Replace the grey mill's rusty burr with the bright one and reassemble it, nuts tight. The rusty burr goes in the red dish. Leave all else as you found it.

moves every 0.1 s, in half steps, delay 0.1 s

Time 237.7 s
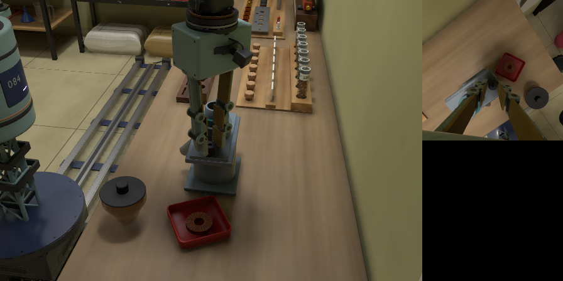C535 R504622424500600500424500435027e427468480

hold
hold
hold
hold
R500502500500534500500
R500502500500568500500
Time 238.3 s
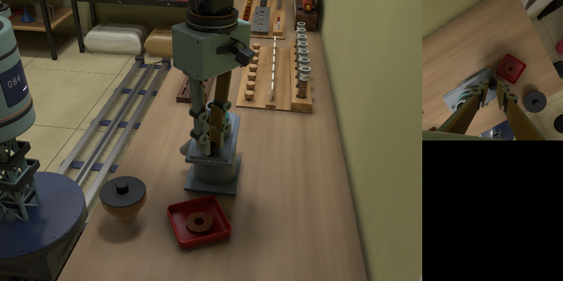C535 R504622424500600500425500434024e427468480

R500502500500586500500
R500502500500586500500
R500502500500584500500
R500502500500584500500
R500502500500584500500
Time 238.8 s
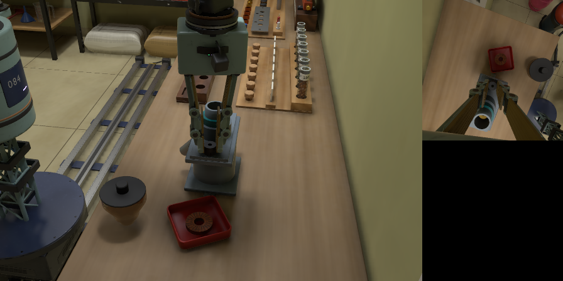C535 R504622424500600500400500503024e427468480

R500502500500584500500
R500502500500586500500
R500502500500586500500
R500502500500584500500
R500502500500584500500
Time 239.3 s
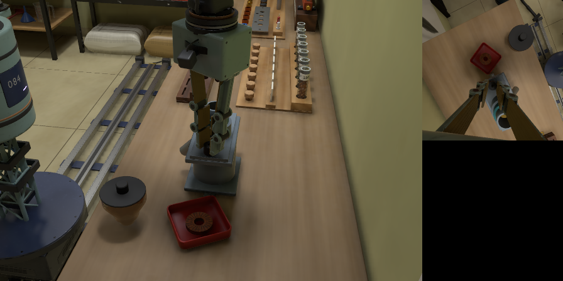C535 R504622424500600500430500572024e426468480

R500502500500584500500
R500502500500584500500
R500502500500584500500
R500502500500584500500
R500502500500584500500
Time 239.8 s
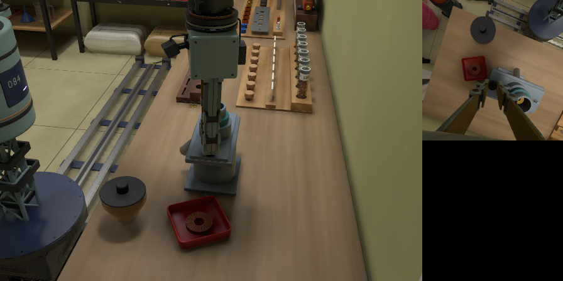C535 R504622424500600500499500600024e427468480

R500502500500586500500
R500502500500586500500
R500502500500584500500
R500502500500584500500
R500502500500584500500
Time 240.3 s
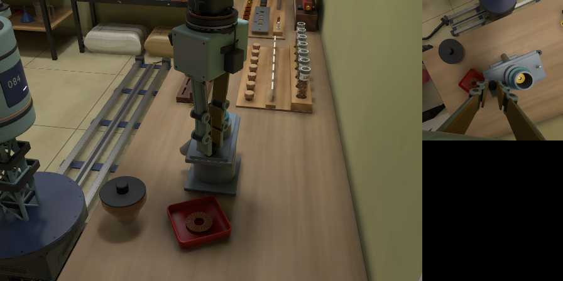C535 R504622424500600500569500573024e426468480

R500502500500584500500
R500502500500584500500
R500502500500584500500
R500502500500584500500
R500502500500586500500
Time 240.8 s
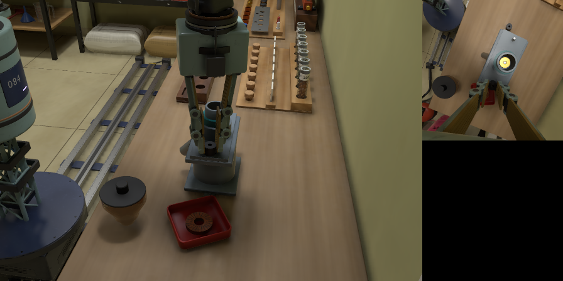C535 R504622425500600500600500505024e426468480

R500502500500586500500
R500502500500586500500
R500500500500586500500
R500500500500586500500
R500500500500586500500
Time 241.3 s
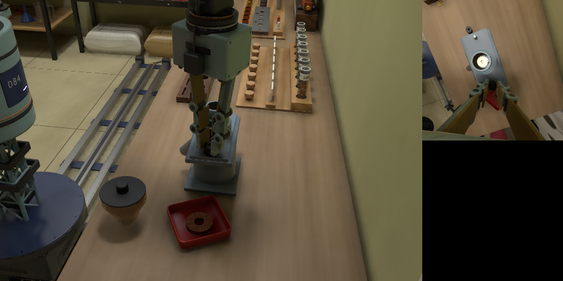C535 R504622425500600500576500435023e427468480

R500500500500586500500
R500500500500582500500
R500500500500554500500
hold
hold
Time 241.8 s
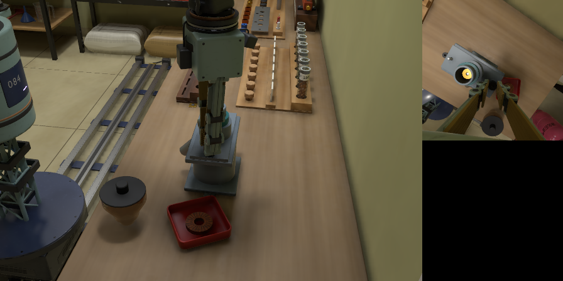C535 R504622424500600500525500403025e427468480

hold
R500500500500530500500
R500500500500554500500
R500500500500544500500
hold
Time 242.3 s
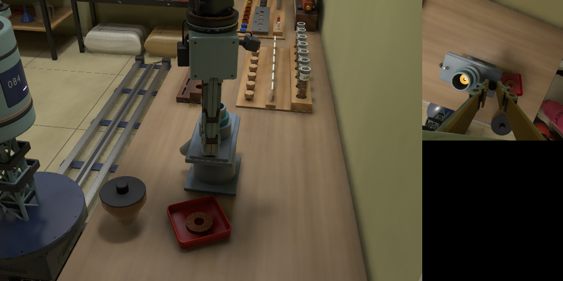C535 R504622424500600500502500400023e427468480

hold
hold
R500500500500502500513
hold
hold
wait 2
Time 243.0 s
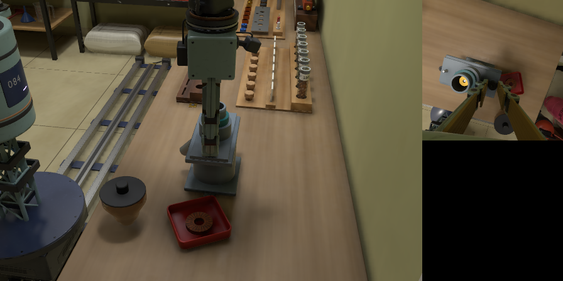C535 R504622424500600500499500400036e427468480

hold
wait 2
R500480500
R500458500
R500430504
R502420508500498500504
